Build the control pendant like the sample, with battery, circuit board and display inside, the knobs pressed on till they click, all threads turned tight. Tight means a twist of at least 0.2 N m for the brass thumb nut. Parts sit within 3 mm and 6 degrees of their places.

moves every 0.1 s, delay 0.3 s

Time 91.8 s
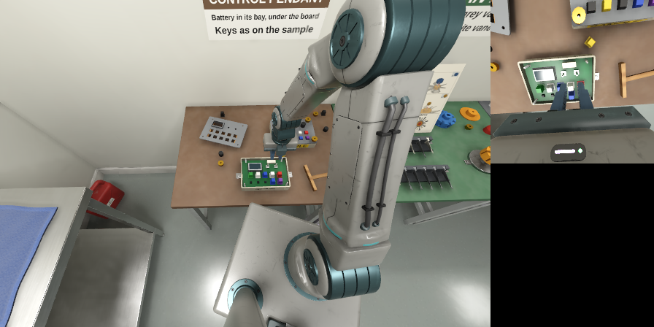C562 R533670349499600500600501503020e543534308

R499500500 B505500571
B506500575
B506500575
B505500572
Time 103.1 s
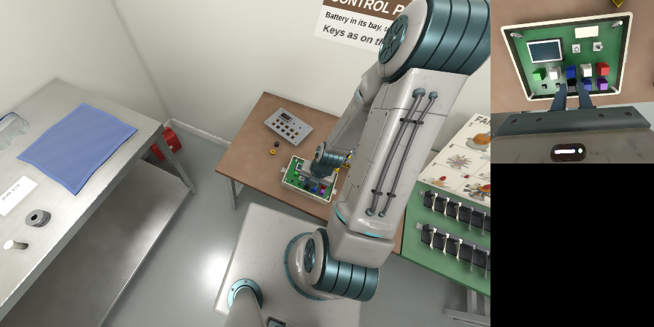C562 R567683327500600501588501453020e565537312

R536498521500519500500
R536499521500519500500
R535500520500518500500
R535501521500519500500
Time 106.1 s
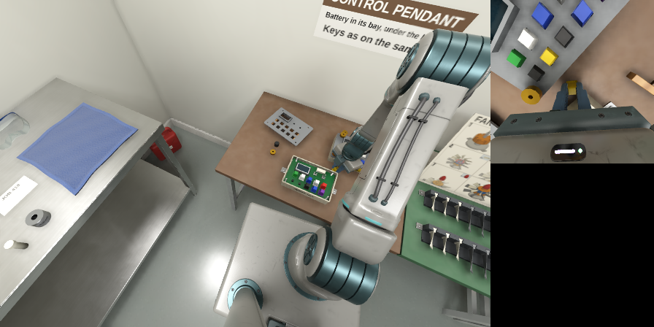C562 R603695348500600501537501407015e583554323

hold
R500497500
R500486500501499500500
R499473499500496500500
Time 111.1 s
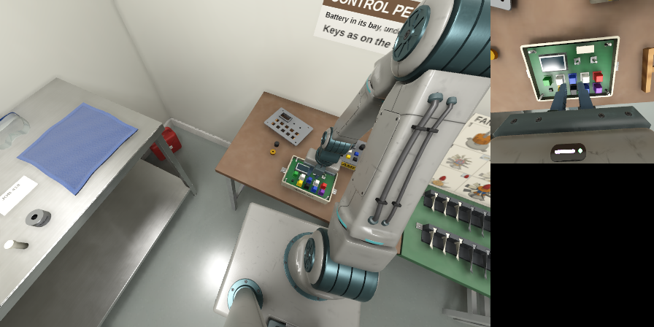C562 R575677336500600501590501456020e569536308

R554500520501501499500
R554500520
R553500520
R553500520
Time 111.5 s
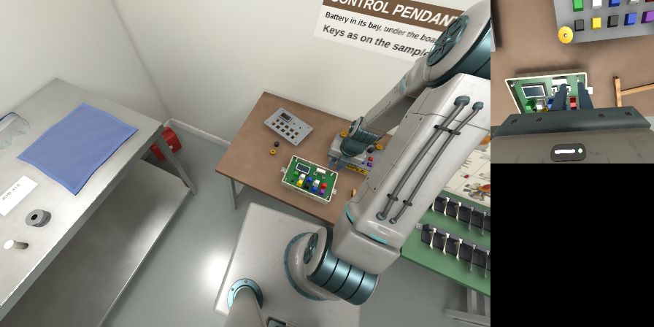C562 R598677344500600501590501456020e582540309

R553500520
R553500520
R553500520
R553500520
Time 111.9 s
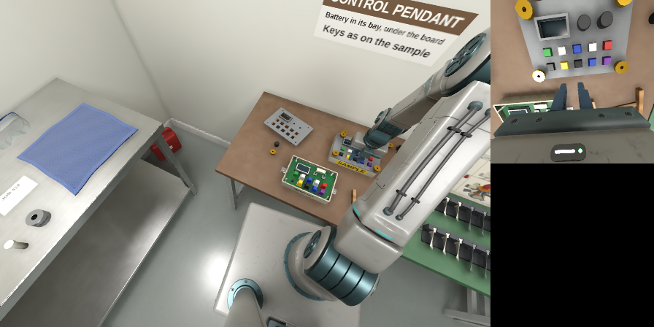C562 R620677352500600501589500455020e594548310

R553500520
R553500520
R554500520
R554500520
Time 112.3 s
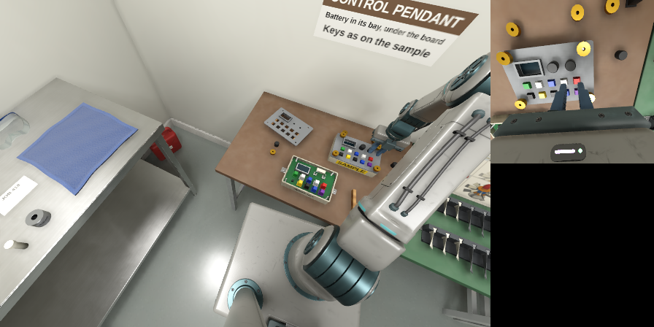C562 R643677361500600501589501455020e605558312

R553500520500501499500
R549502519
R546504518
R536511514
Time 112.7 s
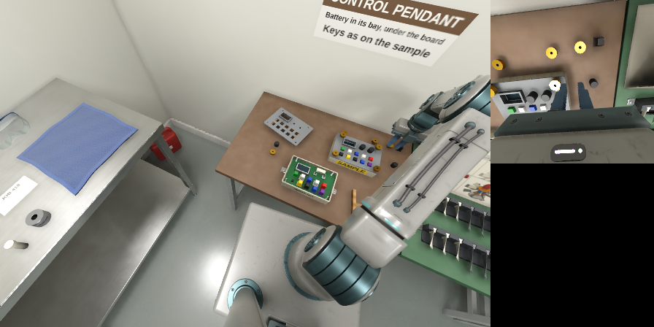C562 R665677369500600501589501455020e615575315

R523521508
R511525505
R504522502
R501514501
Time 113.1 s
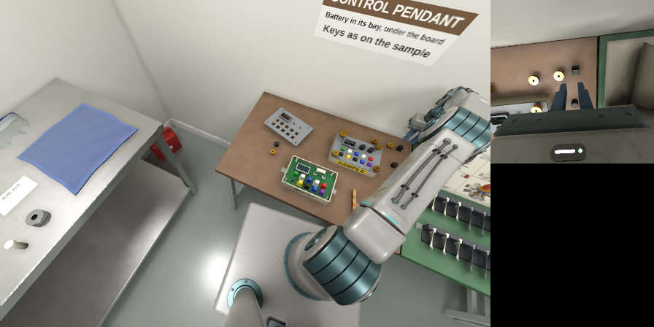C562 R682680375500600501589500454020e621598317

R500506501
hold
R500500500
R500500500500500500507
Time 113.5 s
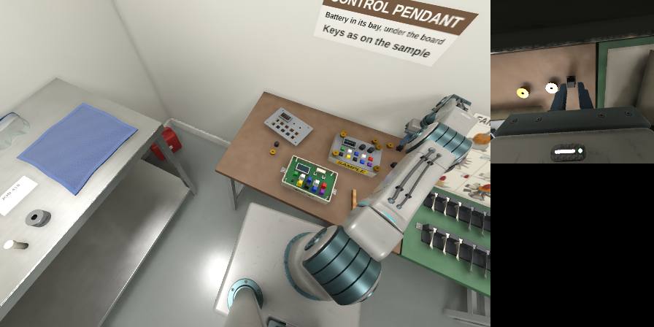C562 R684688376500600501589500454020e622605318

R500504500
R499512500
R499515500
R499512500
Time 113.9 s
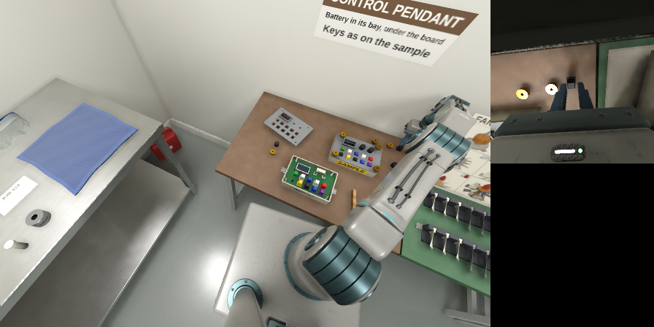C562 R684688376501600501589500454027e622606318

R499507500
hold
hold
R500500500
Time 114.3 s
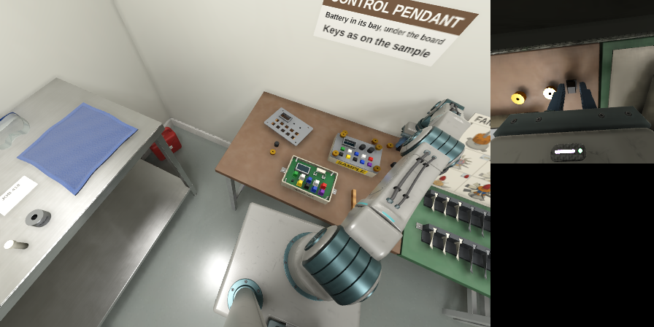C562 R683694376501600501589500454027e622609318

R500500500500500500485
hold
hold
hold
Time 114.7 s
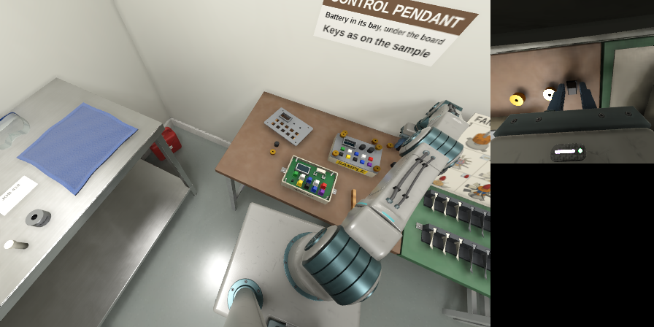C562 R683694376501600501589500454015e622609318

R500486500500500500496
R499472499
R491460497
R479460493
R463470489
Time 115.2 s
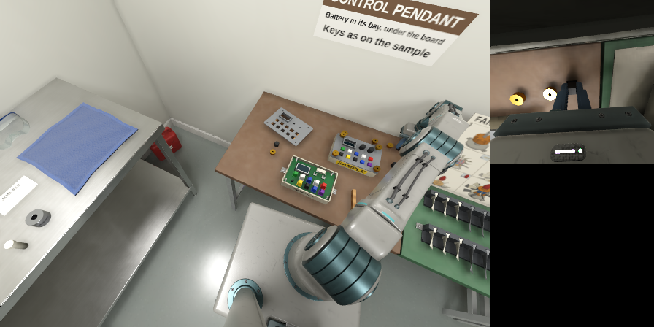C562 R683691376501600501589500454015e621604318

R450486483
R444497481
R443500481
R444501481
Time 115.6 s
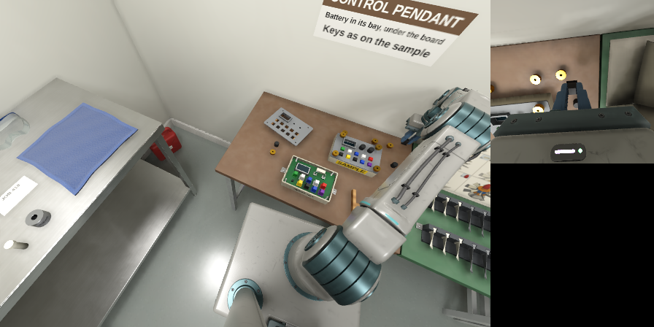C562 R672677373501600501589500454015e615577315

R444500481500499501500
R444500481
R444500481
R444501481
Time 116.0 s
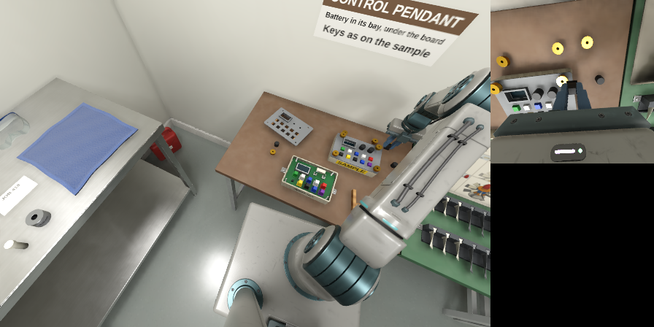C562 R649677365501600501589500454015e604559313

R444500481
R444500482
R445500482
R445500482
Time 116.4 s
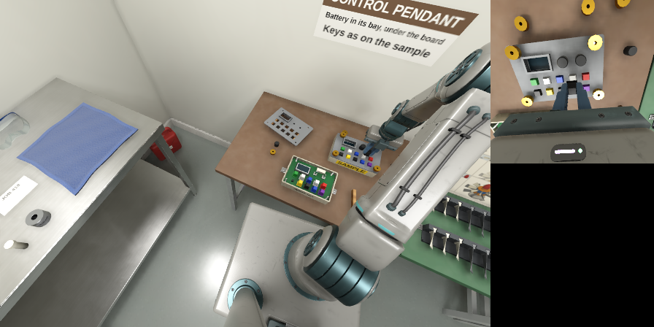C562 R625677357501600502589500455015e593548311

R445500482
R444500482
R444500482499499501500
R445500482
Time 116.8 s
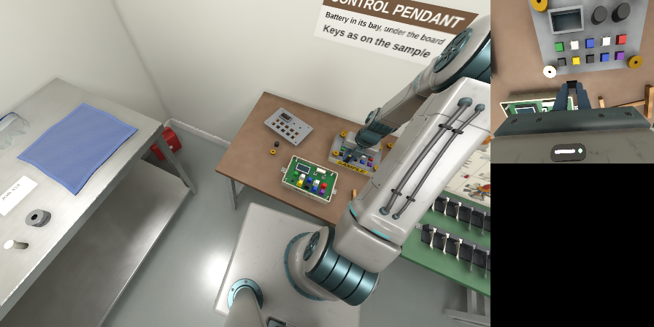C562 R602677349501600502589500455015e580541311

R445500482
R444500481500500500500
R446500482
R454504484
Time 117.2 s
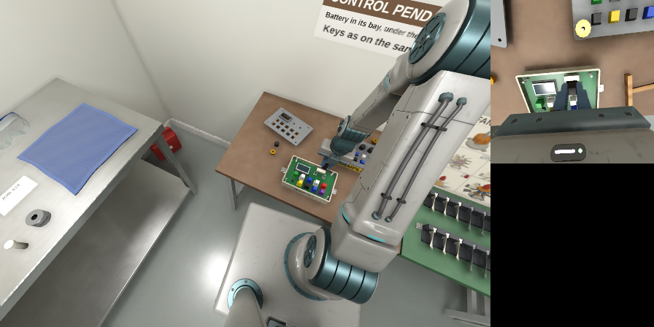C562 R578677342500600501590500456015e567537311

R465510488
R478515493
R489518497
R496516499
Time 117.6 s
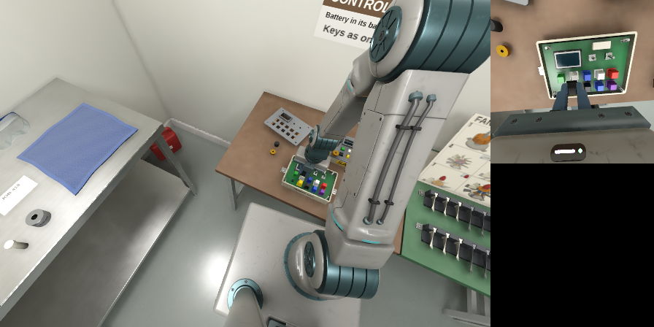C562 R558679335500600501590500456015e554536312

R499512500
R500506500
hold
hold
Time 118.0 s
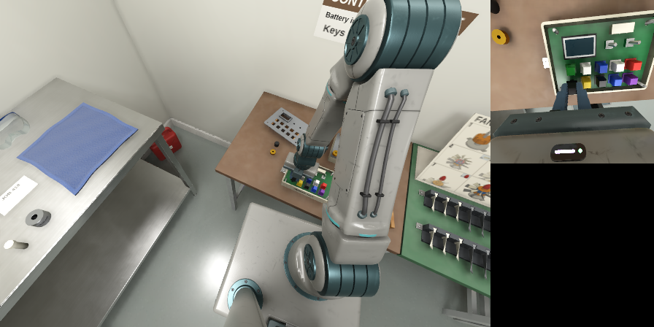C562 R553685333500600501590500456015e552541318

hold
R500501499
R500503499
R500505500
R501505500
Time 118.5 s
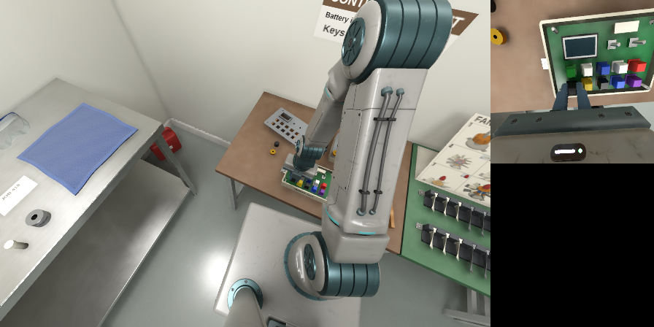C562 R553687333500600501590500456015e552541318

R501505500
R500505500
R500504500
hold
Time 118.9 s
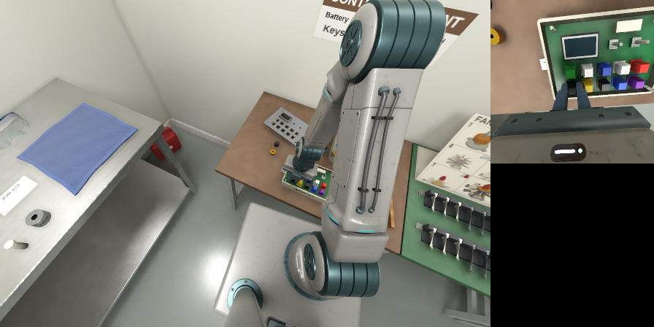C562 R553689333500600501590501456015e553543320

R500500500
hold
hold
hold
hold
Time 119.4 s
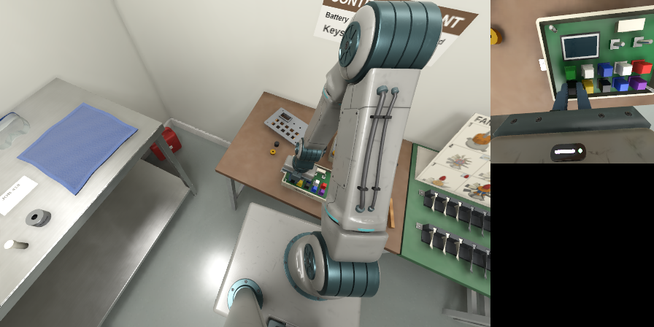C562 R553689333500600501590501456015e553544321

hold
R500500500500500500510
R500500500500500500505
hold
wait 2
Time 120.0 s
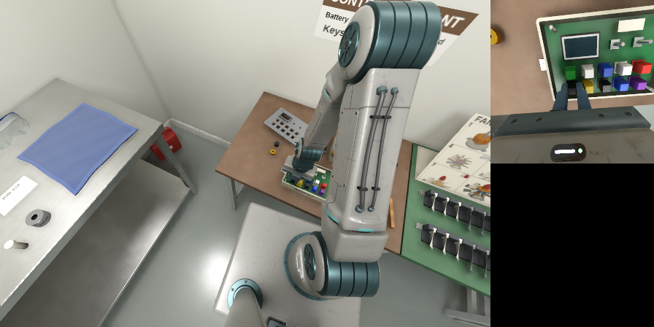C562 R553689333500600501590501456023e553544321

hold
R501488500
R501477504
R500471517500502500500
R500473532500504500500
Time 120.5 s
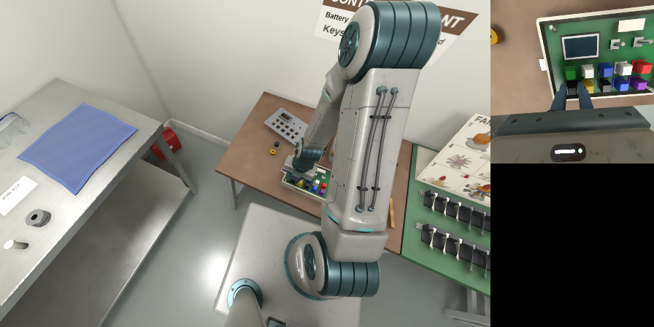C562 R553689333500600501590500456020e553542319

R500481545500505500500
R501491550500505500500
R501497553500505500500
R501498554500505500500
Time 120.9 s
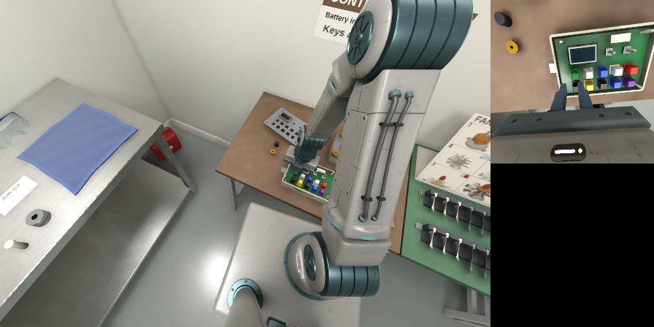C562 R553678342500600501588501452020e550536313

R500498553500506500500
R500498553500506500500
R501498553501505500500
R501498553501505500500
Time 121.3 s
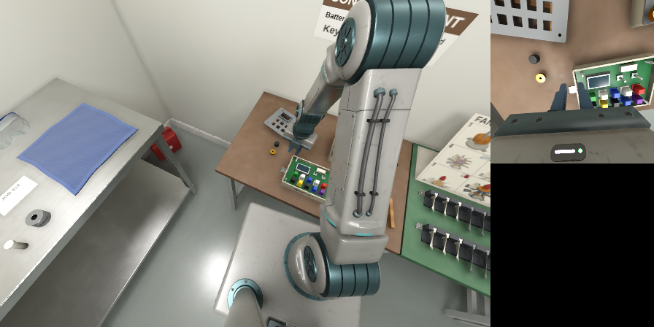C562 R553676365500600500584500446020e548543320

R500498553501505500500
R500498553500505500500
R501498553500505500500
R501498551501505500500
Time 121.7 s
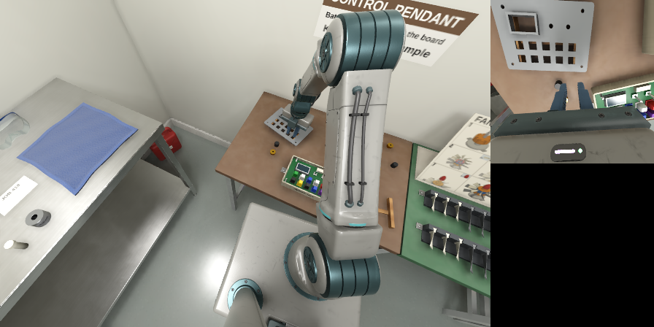C562 R553675387500600501579501439020e547553329

R501498543501504500500
R500498533501503500500
R500498525501503500500
R500499519
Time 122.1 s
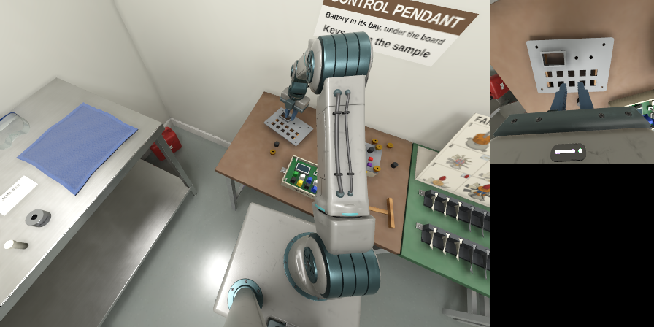C562 R553674408500600500575501434020e547566337

R501499511
hold
hold
hold
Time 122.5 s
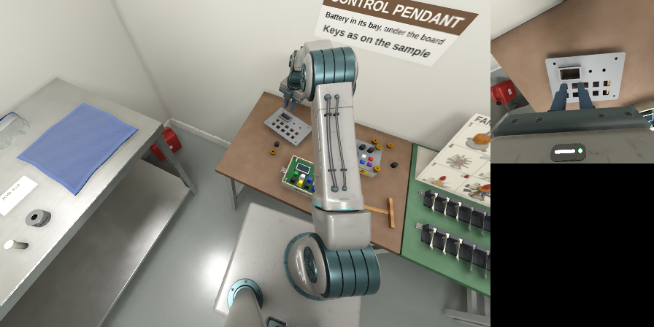C562 R553673418500600501573501431020e547572341

R499506500500500500540
R499512500500500500540
R500520500500500500540
R500524500500500500516
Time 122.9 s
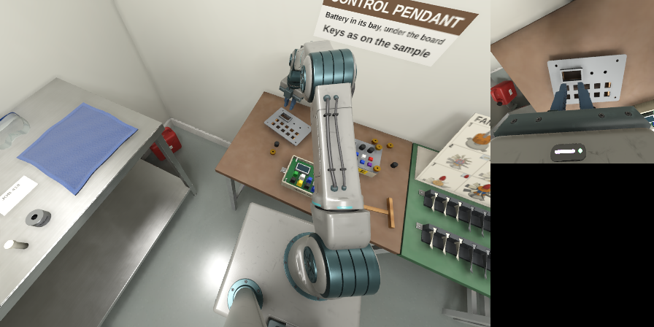C562 R554673418500600501573501431021e547573341

R500524500
R500522500
R500517499
R500514499
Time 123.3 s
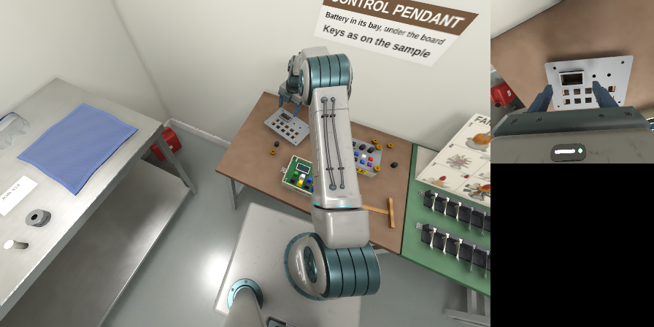C562 R553682418500600501573501431076e547578343

R500511500
R500510500
hold
R500501500
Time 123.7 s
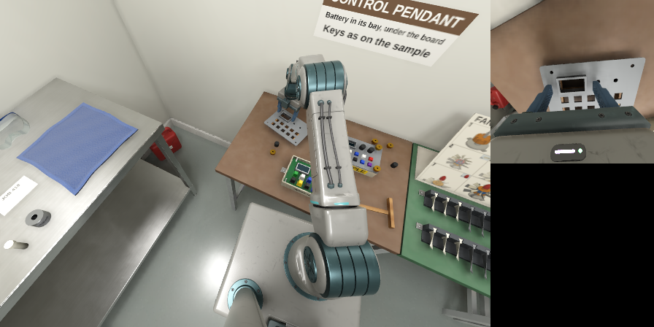C562 R553689418500600501573501431076e547582345

hold
hold
R501500500500500500460
R501500500500500500460
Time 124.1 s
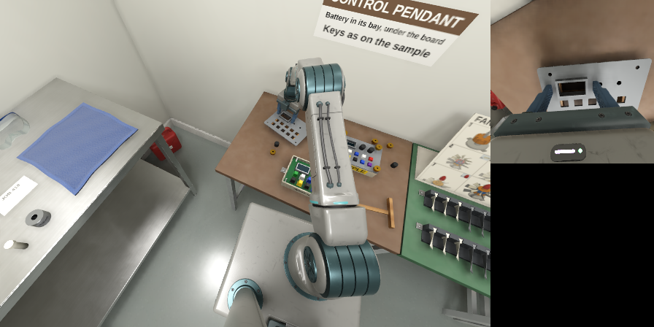C562 R553691418500600501573501431076e547583345

R500500500500500500460
R500500500500500500490
R500500500500500500490
R500500500500500500490
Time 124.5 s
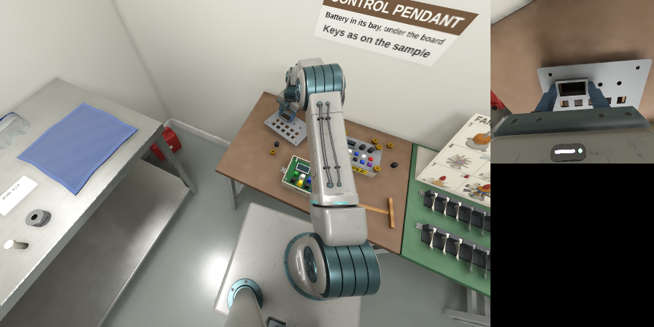C562 R553691418500600501573501431057e547583345

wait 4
R500488500
R501476497
R502467487500499500500
R504468473499497500500
R506477460499496500500
R508489451500495500500
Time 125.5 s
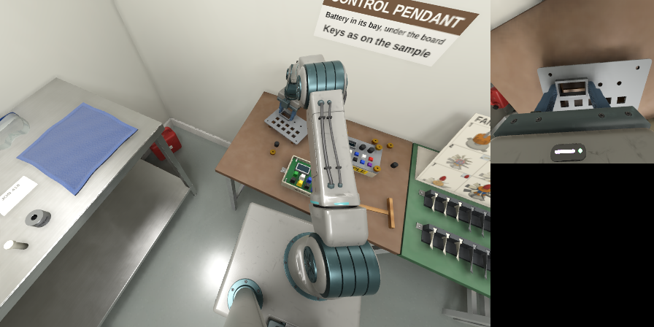C562 R554685417500600501573501431057e547576342

R509498447500494500500
R509499447499493500500
R509500447499493500500
R508500447499494500500
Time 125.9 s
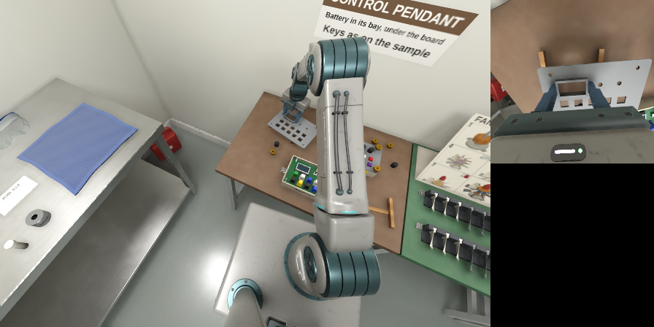C562 R556677400500600502577502436057e549558333

R509500447499494500500
R508499447499494500500
R508499448499494500500
R508500450499494499500
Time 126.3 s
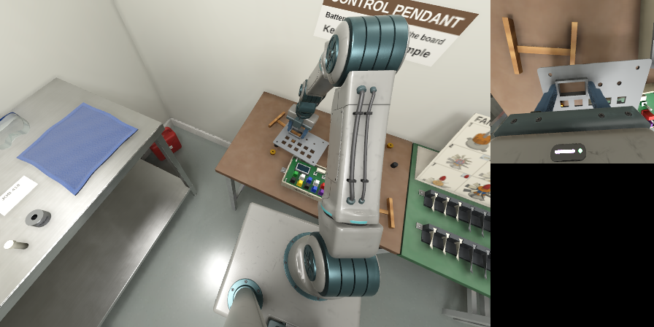C562 R560677378500600502583501444057e553547324

R507501458499495499500
R505501467499496500500
R504504476
R503507482500498500500
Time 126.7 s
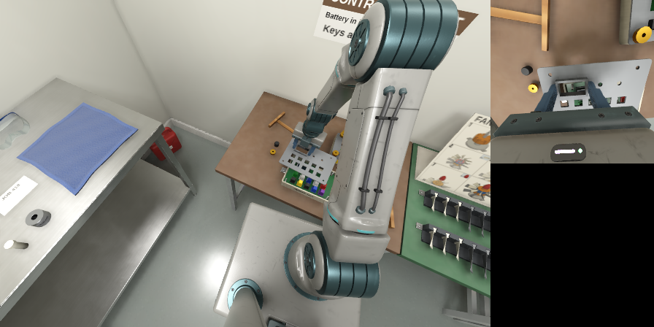C562 R564678357500600501588500452057e556540317

R502508490500498500500
R501508495
R501505498
hold
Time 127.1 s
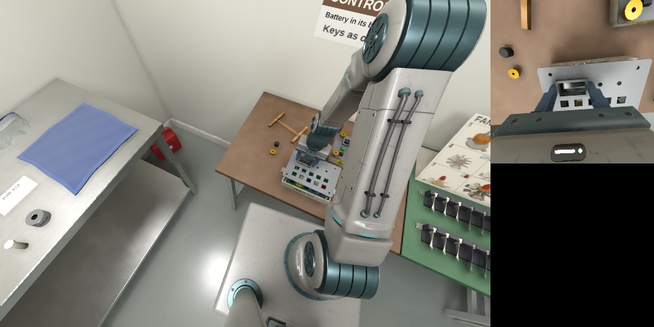C562 R565680348500600501589500455057e559539316

hold
hold
R500501500
R500503500
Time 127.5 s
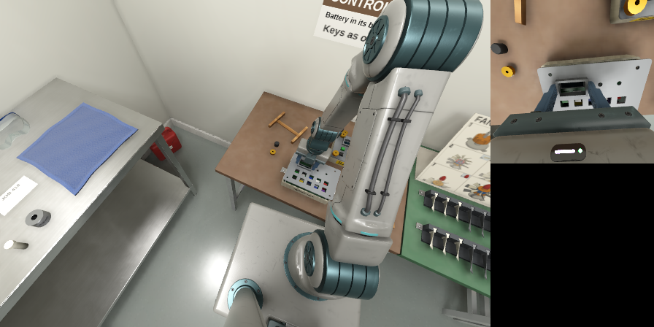C562 R565681347500600501590500456057e559540317

R500504500
R500505500
R500505500
R500506499
